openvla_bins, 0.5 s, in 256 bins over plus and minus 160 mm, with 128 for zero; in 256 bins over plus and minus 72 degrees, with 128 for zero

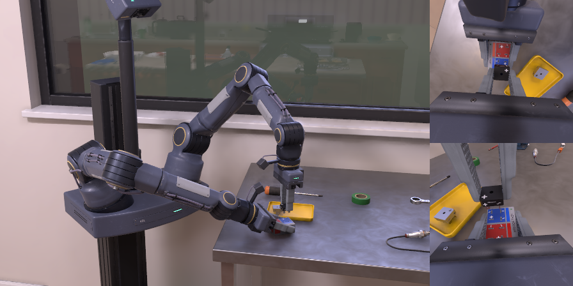R 218 251 1602, 87 31 38, 30 29 -91, 50. L 218 187 1591, 1 95 30, -29 -29 91, 28. Camera 744, -1 -95 -30

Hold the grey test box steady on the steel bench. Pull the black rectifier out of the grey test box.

128 126 127 128 128 128 92 128 125 127 128 128 128 0
